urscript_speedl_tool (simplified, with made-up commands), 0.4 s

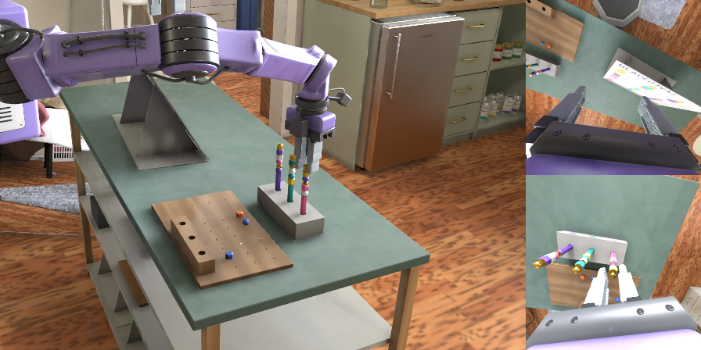R 114 556 1167, 0 100 0, 72 0 -69, 22. L -221 319 1485, 0 100 1, -63 0 77, 94. Base. Camera 721, 2 45 89, 100 -4 0

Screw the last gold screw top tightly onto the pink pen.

right: speedl(in_tool([-0.001, -0.001, 0.000, 0.00, 0.00, 2.18]), a=5)
right: rq_move(255)
left: speedl(in_tool([0.000, 0.000, 0.000, 0.00, 0.00, 0.00]), a=5)
left: rq_move(0)
set_base([0.000, 0.000, 0.000])
